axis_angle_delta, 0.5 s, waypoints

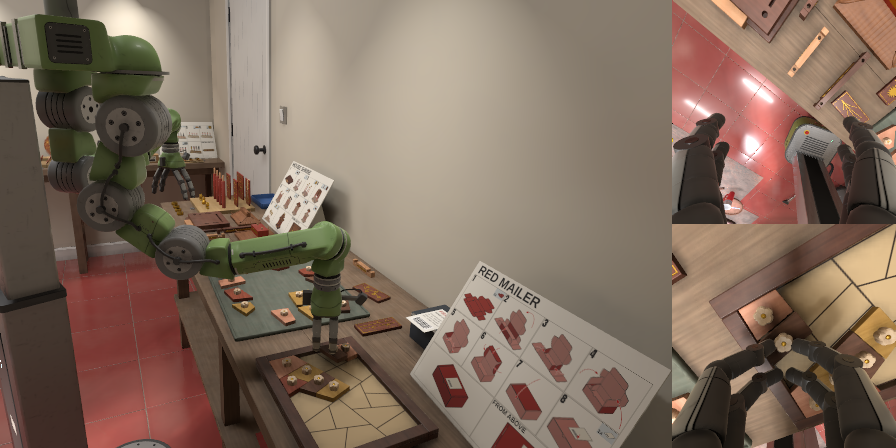R 370 -449 48, 0 0 -100, -70 -72 0, 16, tips 18 -16 146, 18 16 146, -18 9 144, -18 -9 144. L 459 462 210, 0 0 -100, 34 -94 0, 126, tips 18 74 147, 18 -74 147, -18 -74 147, -18 74 147. Base. Camera -284 -1114 640, 68 67 -30, 71 -70 4

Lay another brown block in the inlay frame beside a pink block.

right position: 0.1 0.1 -1.0; rotation: 0.33 -0.52 -0.79 0.6; gripper: 0.2; thumb: 0.0 0.5 -0.1; index: 0.0 -0.6 -0.2; middle: 0.0 0.0 0.0; ring: 0.0 0.0 -0.1
left position: 0.0 0.0 0.0
base: 0.0 0.0 0.0
